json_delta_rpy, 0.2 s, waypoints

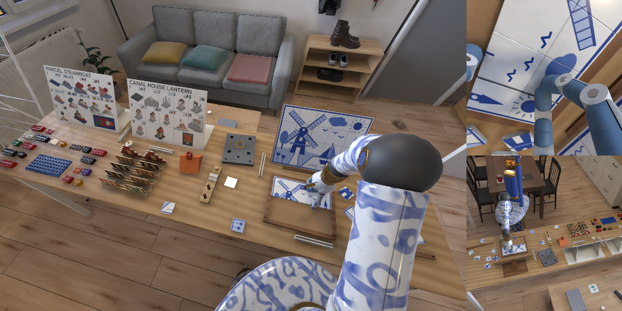R 500 210 38, 13 7 -99, 86 50 15, 41, tips 0 -72 147, 7 2 146, -6 2 146. Base. Head 45 54. Camera -8 203 789, 42 42 -81, 71 -71 0

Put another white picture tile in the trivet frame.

{"arm": {"position": {"x": -5.6, "y": -6.9, "z": 8.7}, "grip": 0.18, "thumb": {"thumb_x": 0.0, "thumb_y": 0.7, "thumb_z": -0.3}, "index": {"index_x": -3.5, "index_y": -0.5, "index_z": -1.5}, "middle": {"middle_x": 4.4, "middle_y": -0.7, "middle_z": -1.7}}, "base": {"forward": -0.1, "left": -0.1, "turn_left": 0.0}}
